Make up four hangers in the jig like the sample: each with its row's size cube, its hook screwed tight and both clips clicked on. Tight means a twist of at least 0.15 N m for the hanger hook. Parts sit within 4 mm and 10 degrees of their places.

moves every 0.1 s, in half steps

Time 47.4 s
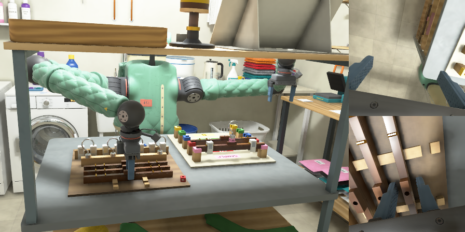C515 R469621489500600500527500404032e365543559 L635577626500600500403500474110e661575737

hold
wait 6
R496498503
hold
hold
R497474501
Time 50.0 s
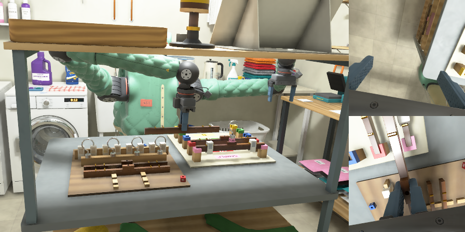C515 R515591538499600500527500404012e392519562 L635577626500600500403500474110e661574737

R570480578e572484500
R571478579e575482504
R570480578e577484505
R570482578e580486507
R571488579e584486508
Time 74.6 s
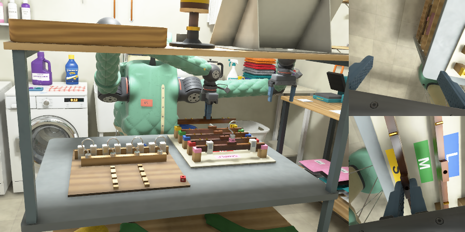C515 R545601612500600500526500403011e432504572 L635577625500600500403500474110e661574736

hold
hold
R498496504
hold
hold
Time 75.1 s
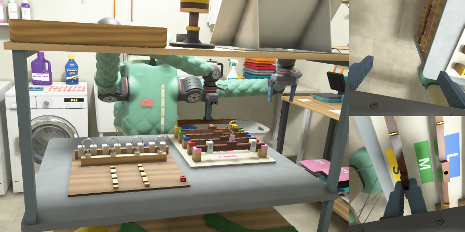C515 R545601613500600500526500404011e433504572 L635577626500600500404500474110e661574737

R497500501501498498500
R500504500502498496500
R502504501500500496500
R499502502500500496500
R498500504
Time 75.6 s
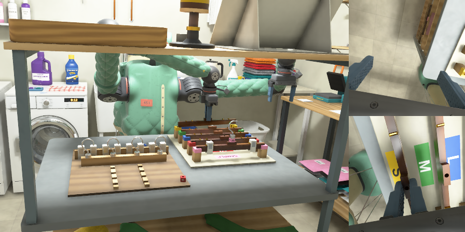C515 R545602612503600501527500404011e432505571 L635577626500600500403500474110e661574737

R495500504
R497500505
R497500505500502500500
R495502504
R493502501
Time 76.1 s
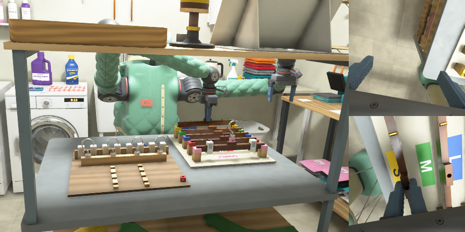C515 R545603613502600500527500404011e432505571 L635577626500600500403500474110e661574737

R493502501
R494500499500500500500
R496500500
R498500499
R498500499500502500500
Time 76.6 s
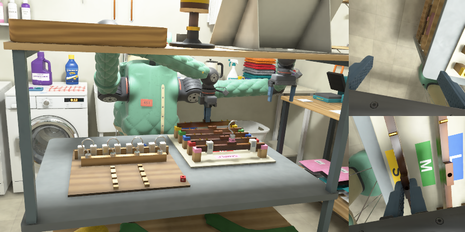C515 R545604613503600501527500404011e431506570 L635577626500600500403500474110e661574737

R499500497
R499498497499502502500
R500498500
R499500502
R498504504499500502500
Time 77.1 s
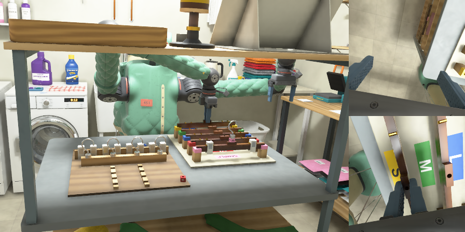C515 R545605612502600501526500403011e432507570 L635577626500600500403500474110e661574737

R498506504499498502500
R498508504e518504500
R498508504499500502500e518504500
R498506504e517508498
hold
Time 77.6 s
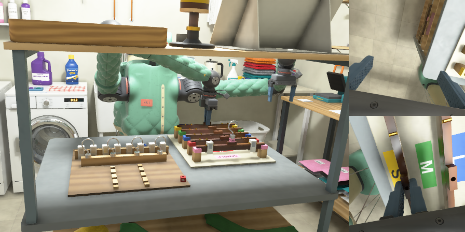C515 R545607613500600500526500403011e435506571 L635577626500600500403500474110e661574737

R497500501
hold
hold
R497498501
hold
hold
hold
R497498501500500500523
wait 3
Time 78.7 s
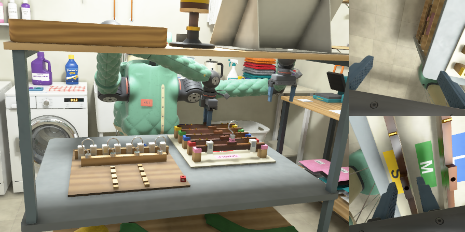C515 R545607612500600500526500404034e434507571 L635577626500600500403500474110e661574737

R498498504
hold
R497494501
R496476498
R497456494
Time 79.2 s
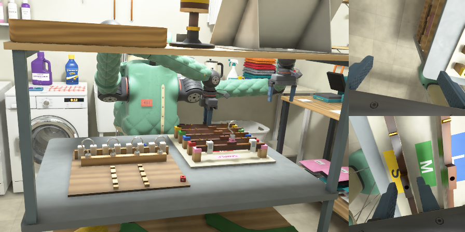C515 R545605612500600500526500404034e434506571 L635577626500600500403500474110e661574737

R488452467e474496498
R480460431500502500500e458506489
R473478406500506500500e453522477
R471496396500506500500e458530473
R472506395498504499500e461532475
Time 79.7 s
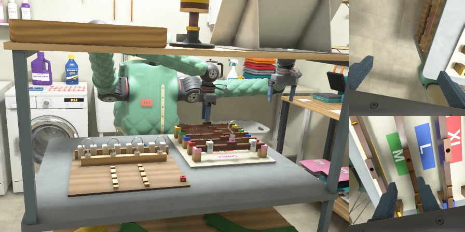C515 R540598593500600501523501403034e421508568 L635577625500600500403500474110e661574737

R471510396498504499500e465534477
R472508399500506500500e469534477
R470508398e473534479
R470508395497504501500e476534481
R470510395497506501500e481534481
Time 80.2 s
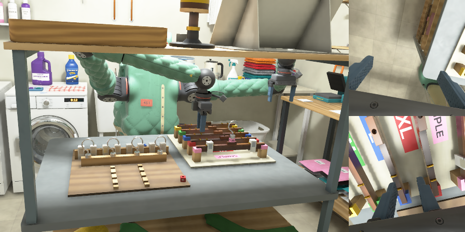C515 R533601564500600501520501402034e409516563 L635577626500600500404500474110e661574737

R471508396498506499500e484532483
R471508394500504500500e487534482
R470508395500504500500e492536482
R472508395498506499500e498534483
R471508396498506499500e500534484
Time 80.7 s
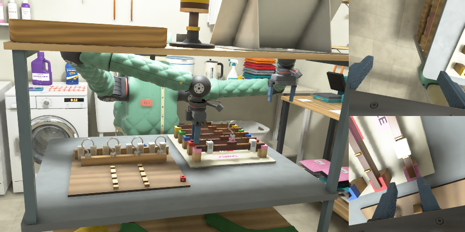C515 R525604535500600501515501401034e403523559 L635577626500600500403500474110e661574737

R470508395498504499500e505536482
R471508396498504499500e509536482
R471508396497506501500e516536483
R472512399499506502500e520538484
R474518404500504500500e526542482
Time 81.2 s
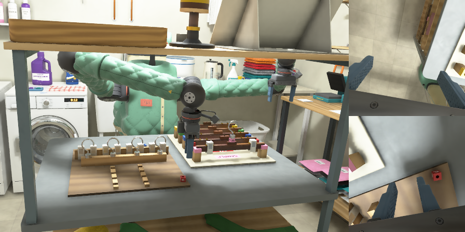C515 R518607506500600501510501400034e402531555 L635577626500600500403500474110e661574737

R479532421498504499500e526544482
R483540443e525542484
R490540468e521536486
R494532490e520528488
R497518501
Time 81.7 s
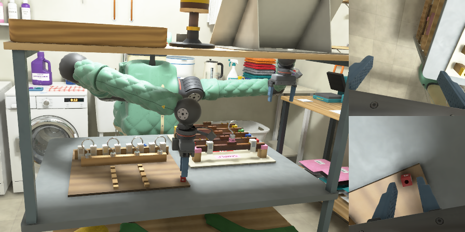C515 R514617492500600500508500400034e404539552 L635577625500600500403500474110e661574737

hold
hold
hold
R497502501
R496506503
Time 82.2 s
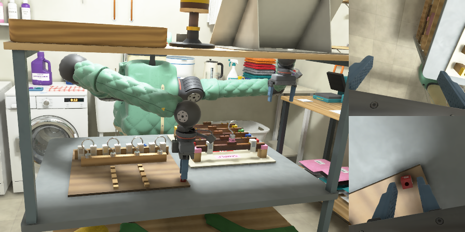C515 R514619492500600500508500400034e404539552 L635577626500600500403500474110e661574737

R496508503500498500500
R497508501
R497508501
R497508501
R496508503
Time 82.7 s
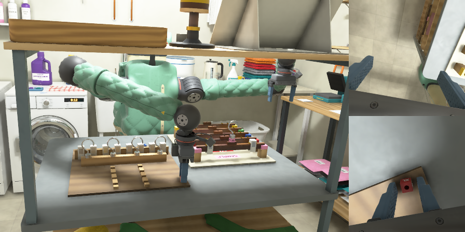C515 R514622492500600500509500400034e404541551 L635577626500600500403500474110e661574737

R498504504
R499500502
hold
hold
R497496501500500500466
hold
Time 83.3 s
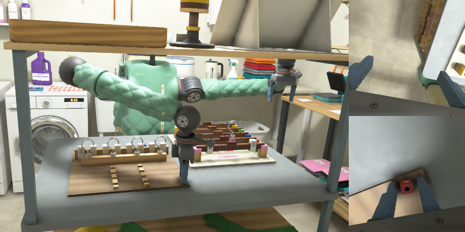C515 R514623492500600500509500400030e404542551 L635577626500600500403500474110e661574737

R496498503
hold
hold
hold
R499474502
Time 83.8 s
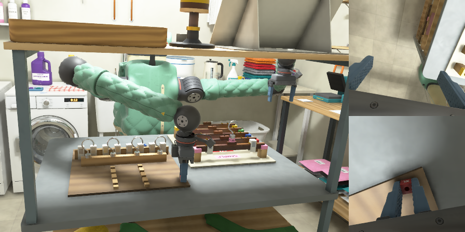C515 R514623492500600500509500400017e404542551 L635577626500600500403500474110e661574737

R502448505500502500500e516486504
R511428522500512500500e518466512
R524422544500524500500e526458514
R538434565500536500500e531460514
R549452578500544500500e537462515
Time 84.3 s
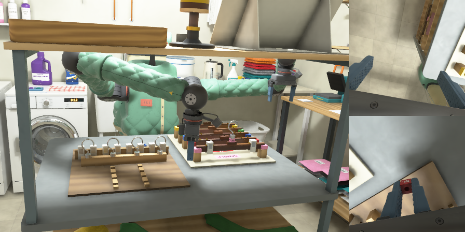C515 R521606503500600500487500401017e406531555 L635577626500600500404500474110e661574737

R552470585500548500500e544466515
R553480587500550500500e548468516
R554484590501550498500e552468517
R553482592501550498500e554466518
R555482593501552498500e559466520
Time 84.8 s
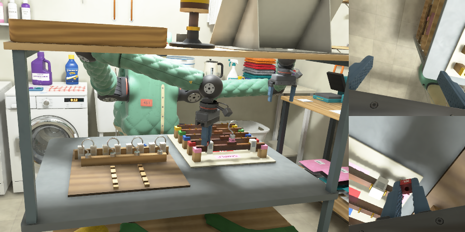C515 R536601527500600500444500417017e416518561 L635577626500600500403500474110e661574737

R556484591500552500500e562468524
R554486590500550500500e566468526
R554484590501550498500e568466529
R553484587501550498500e567468531
R550488585500548500500e569472532
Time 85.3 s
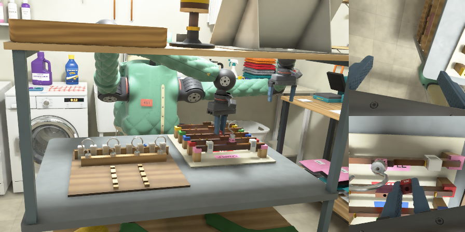C515 R552598551500600500412500453017e430506570 L635577626500600500404500474110e661574737

R545494578500544500500e565478530
R536502560501534498500e556488523
R521514536501520498500
R504522514500508500500
R496516503
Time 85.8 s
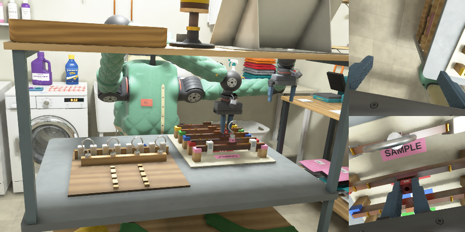C515 R559601562500600500404500474017e440501576 L635577625500600500403500474110e661574737

hold
hold
R498496504
hold
hold
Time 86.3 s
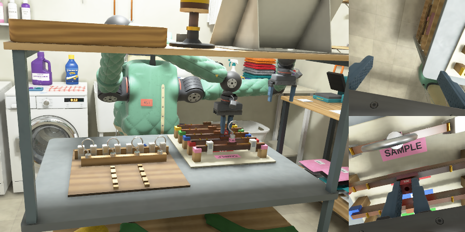C515 R559601562500600500404500474017e441501576 L635577626500600500404500474110e661574737

R496500498
R496502500
R496506500
R497508501
R497506501
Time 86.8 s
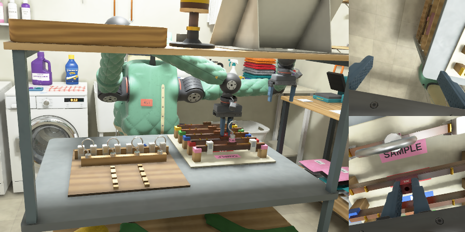C515 R559603562500600500404500473017e441502575 L635577626500600500403500474110e661574737

R496502503
hold
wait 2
R497500501500500500515
R497498501
hold
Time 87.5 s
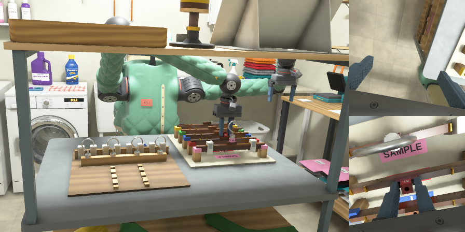C515 R559604562500600500404500473032e441502575 L635577626500600500403500474110e661574737

hold
hold
hold
R497488501500498500500
R494470499e505500503
R479460493501488498500e488500498
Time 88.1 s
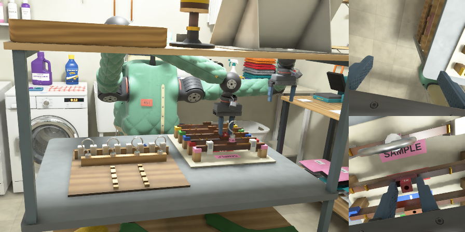C515 R559601561500600500404500473032e440501576 L635577625500600500403500474110e661574737

R450466480501466498500e454512480
R422476468500450500500e429524467
R410486461500442500500e420532462
R406492459500438500500e418538463
R407494462500438500500e418540467
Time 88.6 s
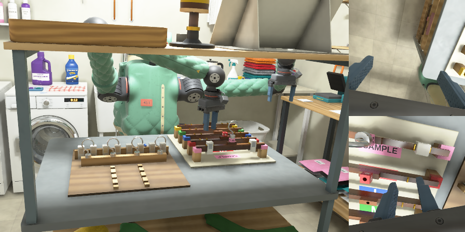C515 R539596553500600500426501432032e417505569 L635577625500600500403500474110e661574737

R408492460500438500500e418538475
R404492458499436502500e416542475
R407494462499438502500e420544480
R407494462500440500500e422542485
R406494459500438500500e422542490
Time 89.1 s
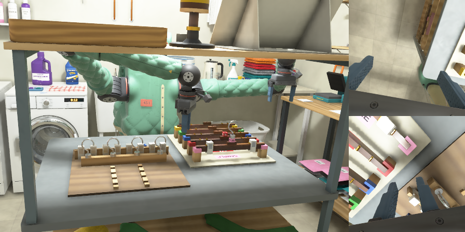C515 R514595541500600500477500403032e391515565 L635577626500600500403500474110e661574737

R406494459500438500500e425542492
R413500463500442500500e433542494
R429510471499454502500e449538493
R450526480499468502500e471536491
R475540491500484500500e493530487
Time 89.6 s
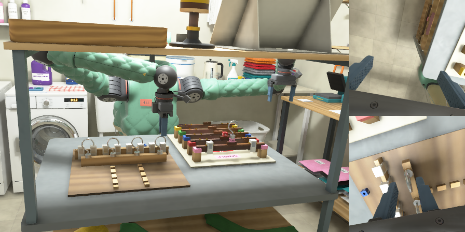C515 R493597532500600500524500403032e371525564 L635577626500600500404500474110e661574737

R494548499500496500500e508526484
R499552502e514526482
R497546501e515524485
R496534503
R498520504
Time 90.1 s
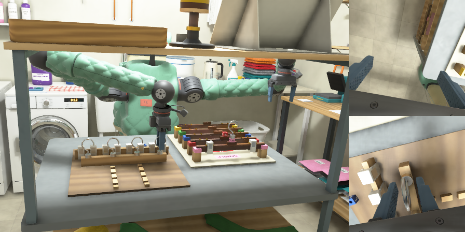C515 R492610532500600500526500403032e371530562 L635577625500600500403500474110e661574737

hold
R497500501
hold
hold
R497496501500500500468
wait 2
R497498501
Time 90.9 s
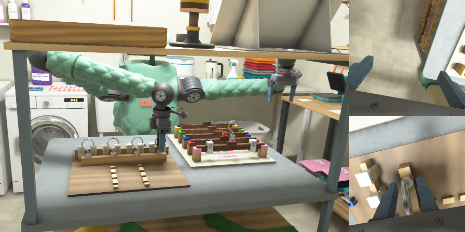C515 R492612532500600500526500403032e372531561 L635577626500600500403500474110e661574737

hold
hold
hold
hold
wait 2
R497476501
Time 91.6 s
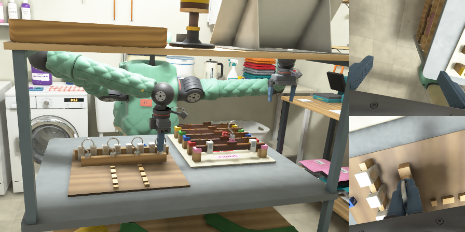C515 R492612532500600500526500403004e371531561 L635577626500600500403500474110e661574737

R497454501
R499438502e508478506
R504438505500498500500e515476506
R532444517500496500500e537478499
R559456529500494500500e564480491
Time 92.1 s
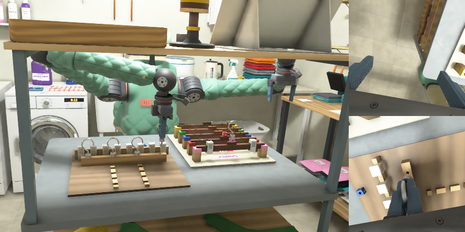C515 R495598533500600500527500404004e373525564 L635577626500600500404500474110e661574737

R580468538500494500500e582482487
R588474543500494500500e589486486
R590476543500492500500e592488488
R588476543499492497500e593488491
R587478544499492497500e591490494
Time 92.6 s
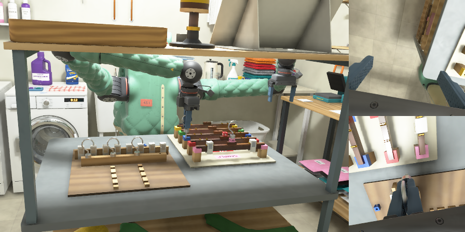C515 R520591544500600500534500406004e395519562 L635577625500600500403500474110e661574737

R587478544500494500500e595494496
R589476545500494500500e598496498
R588476543501492498500e597496502
R588478543501492498500e597498504
R587480542498492499500e596502506
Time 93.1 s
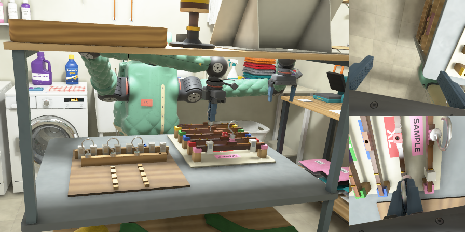C515 R545586555500600501540501408004e419515563 L635577626500600500404500474110e661574737

R575488538498494499500e587506508
R560496532501496498500e574510505
R535508519501496498500
R511518508
R499514502
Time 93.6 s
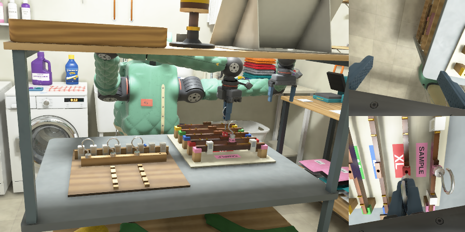C515 R559587562500600500544500410004e432516564 L635577626500600500403500474110e661574737

hold
hold
hold
hold
hold
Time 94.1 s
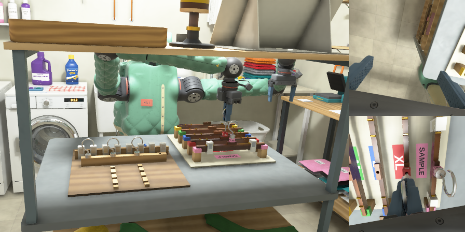C515 R559587562500600500544500410004e433516564 L635577626500600500404500474110e661574737

R496500503
R496504503
R496506503
R497506501
R497508501
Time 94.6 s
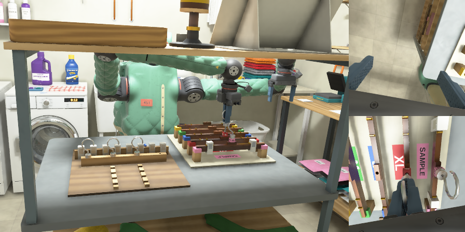C515 R559589562500600500544500410004e433517563 L635577626500600500403500474110e661574737

R497508501
R497508501
R497508501
R497508501
R497508501e516508500
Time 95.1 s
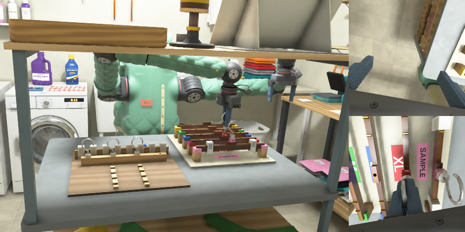C515 R559592562500600500544500410004e433519563 L635577626500600500403500474110e661574737

R497508501
R496508503
R496508503
R497508501
R497506501
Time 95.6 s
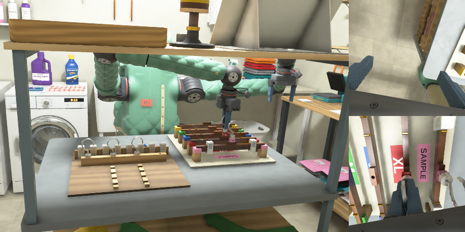C515 R559595562500600500544500410004e433519562 L635577626500600500403500474110e661574737

hold
R497496501
hold
hold
hold
